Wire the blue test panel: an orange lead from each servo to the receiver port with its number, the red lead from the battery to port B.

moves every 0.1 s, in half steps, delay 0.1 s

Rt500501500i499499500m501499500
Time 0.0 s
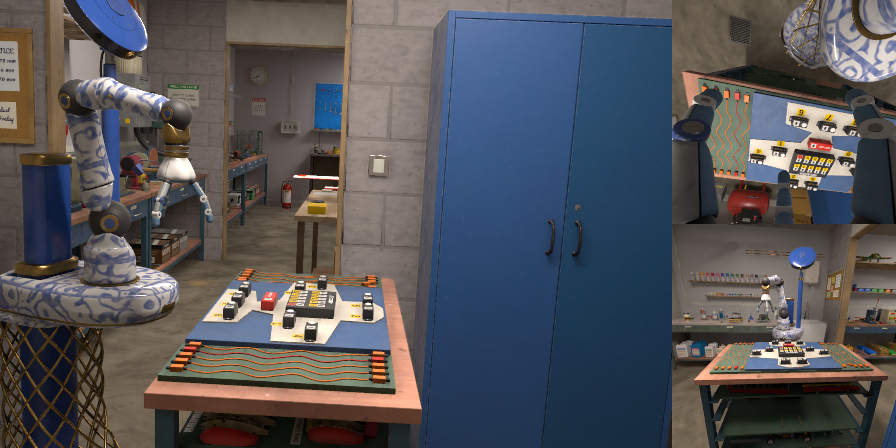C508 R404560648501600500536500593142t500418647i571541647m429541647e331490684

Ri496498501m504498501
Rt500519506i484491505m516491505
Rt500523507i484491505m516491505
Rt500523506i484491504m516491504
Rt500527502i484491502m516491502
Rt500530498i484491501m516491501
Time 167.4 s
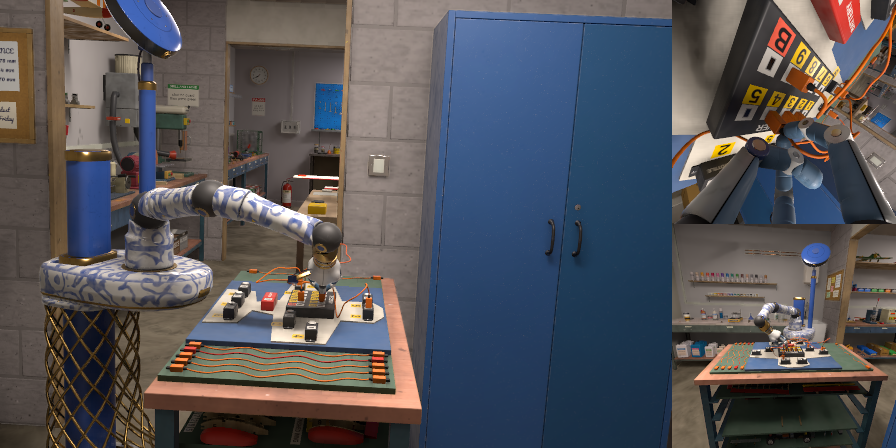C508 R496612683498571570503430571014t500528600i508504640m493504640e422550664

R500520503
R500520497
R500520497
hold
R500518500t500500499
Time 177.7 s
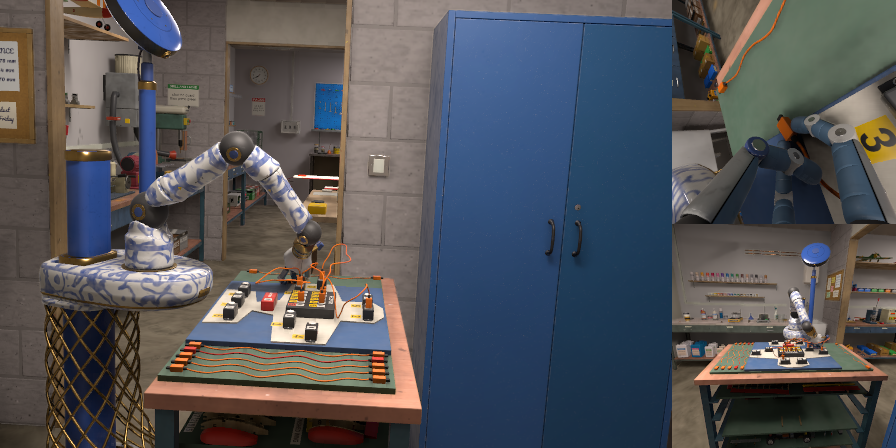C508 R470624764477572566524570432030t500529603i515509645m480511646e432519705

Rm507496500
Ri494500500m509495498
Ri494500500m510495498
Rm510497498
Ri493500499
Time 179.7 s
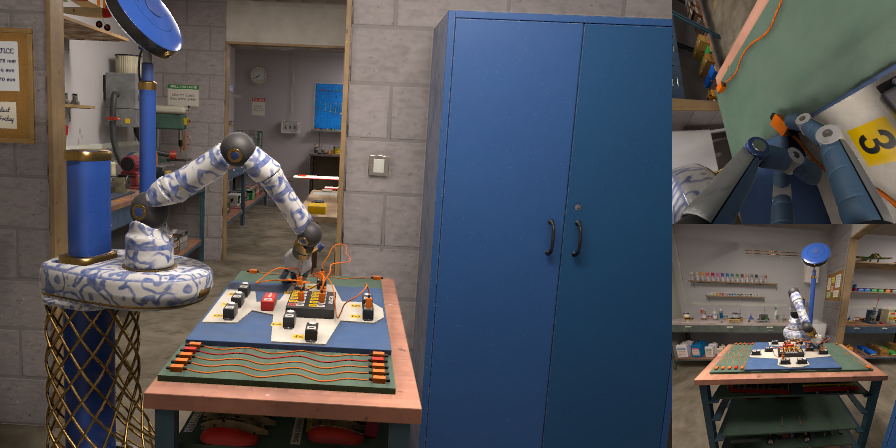C508 R470625764477572566524570432022t500529603i514501649m486504648e433520705

hold
hold
hold
Rt500499498i487499494m515496493
Rm515495492
Rt500500499
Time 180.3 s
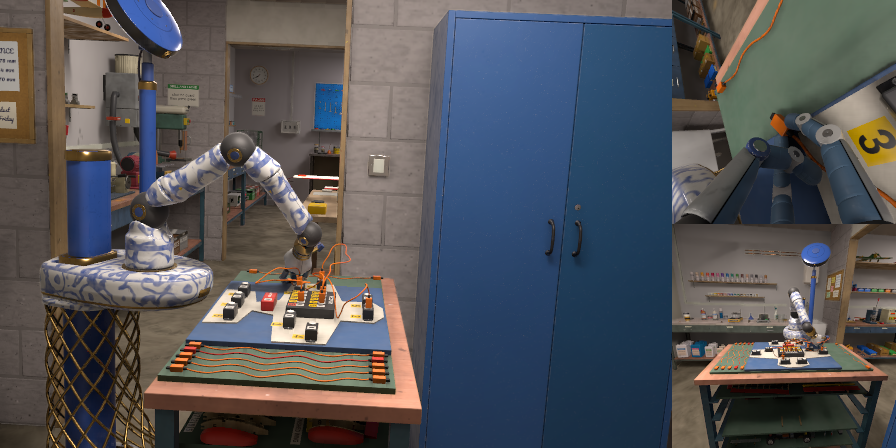C508 R470625764477572566524570432022t500528602i514501649m486504648e433520705

Rt500500501
hold
Ri486500495m514497494
hold
hold
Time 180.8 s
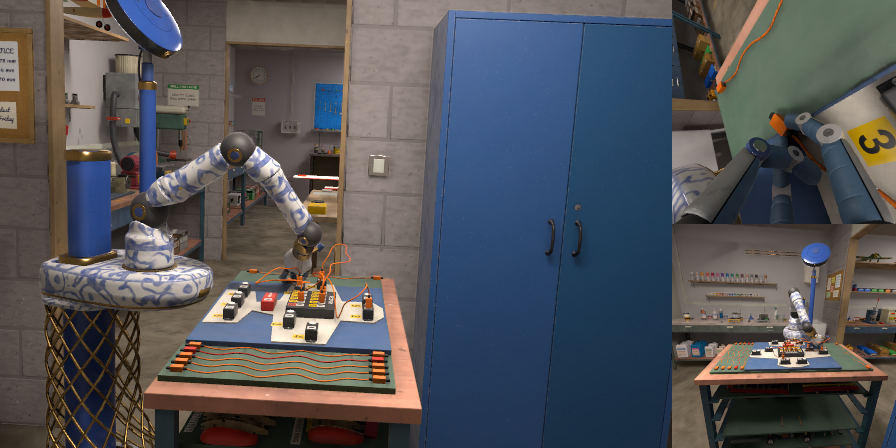C508 R470625764477572566524570432021t500528602i514501648m487503648e433520705

hold
Rt500500497i507504499m494504499
Rt500500498
Rm493504499
Ri507505500m492505500
Rt500500501i502505500m497504500
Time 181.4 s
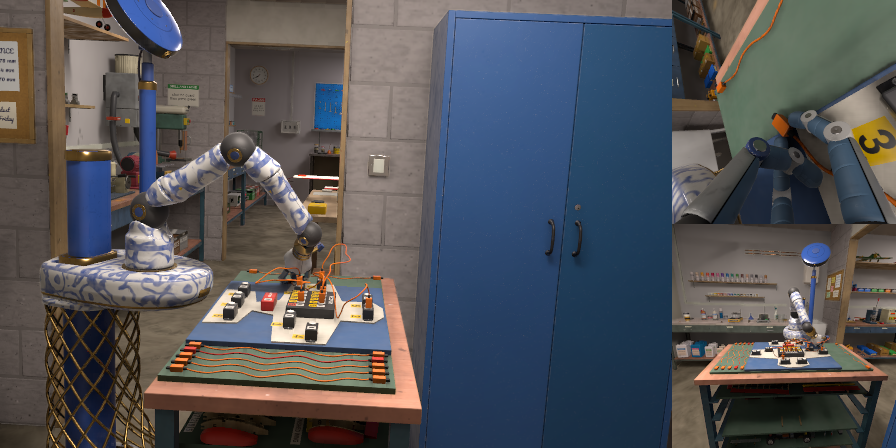C508 R470625764477572566524570432030t500528600i520504647m481507647e433520705

Rt500500502i500505500m500503501
Rt500500502i497508500
Ri496511501m503502501
Ri495511501m505503501
Ri496512501m505504500
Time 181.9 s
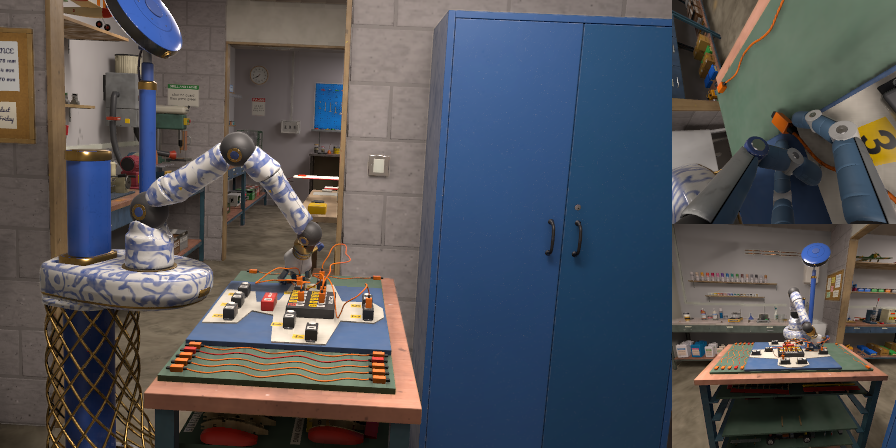C508 R470625764477572566524570432033t500528602i521507647m479509647e433520705

Ri496512502m505504500
Rm503504499
Rm500503499
hold
Ri502500499m495498500
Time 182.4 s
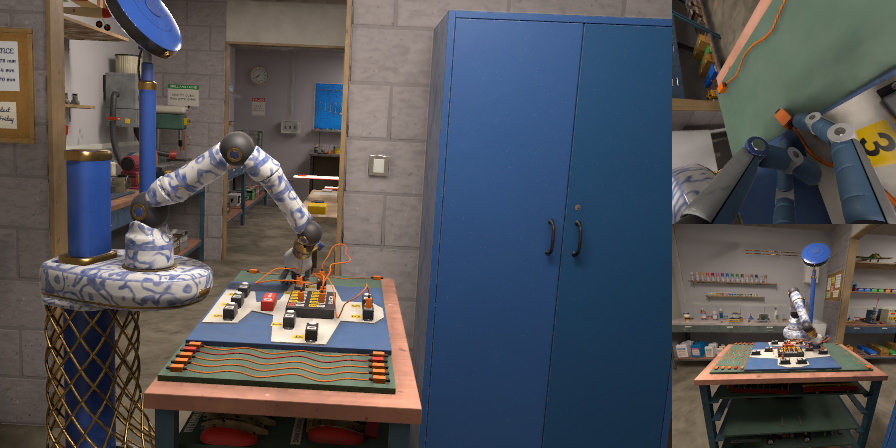C508 R470624764477572566524570433030t500528602i518509648m484512646e433519705

Ri504500499m492496501
Ri505501499m490494502
Ri506504500m494497501
Ri506506501m501501500
Ri504508503m505503499
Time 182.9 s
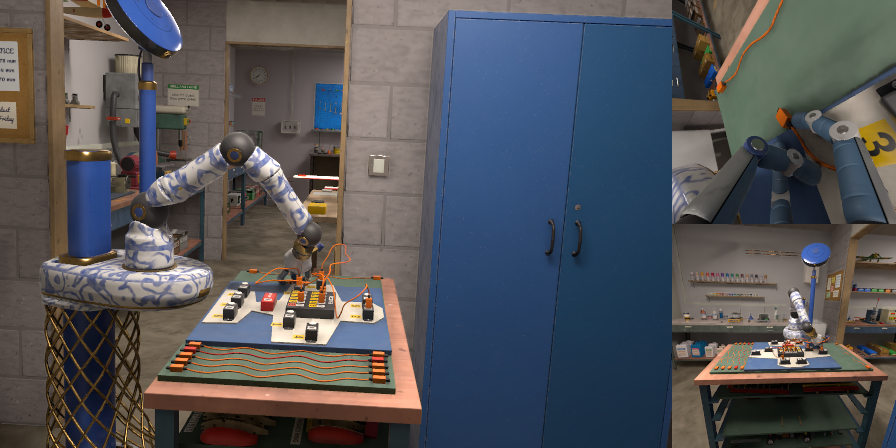C508 R470625764477572566524570432035t500528602i521507646m475506648e433520705

R503494495i500509503
R506486488i495508502
R508474475i491507501
R512462464i490505501
R511460466i497498500m501501500e483486485
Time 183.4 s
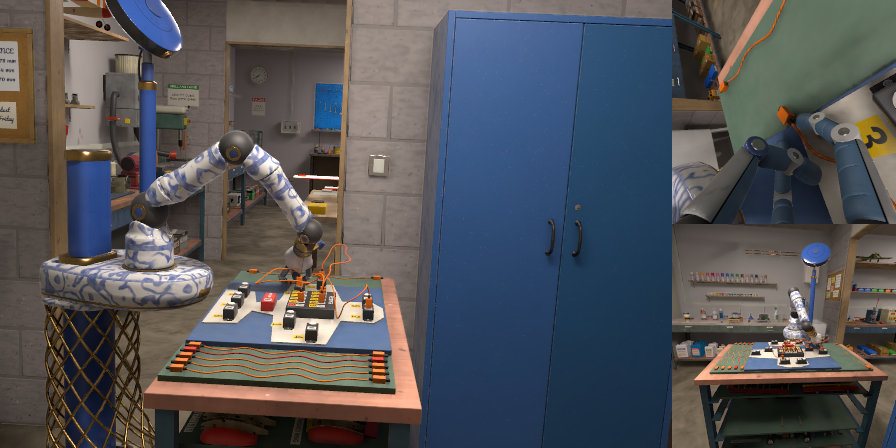C508 R471621761477572566524570432034t500528602i517516648m479509647e430517704

R508470475i503495499
R504484486m501501500
R502494496i504498499m500501500
Rm500501500
hold
